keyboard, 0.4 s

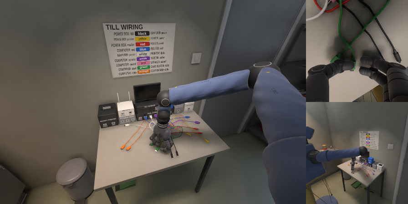R 45 686 521, -5 99 -10, 85 -1 -53, 12, tips 0 -18 158, 15 17 160, -15 16 160. Base. Head -17 32. Camera 1500, 0 54 84, 100 0 0

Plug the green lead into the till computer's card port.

> a7 f5 w4 x1
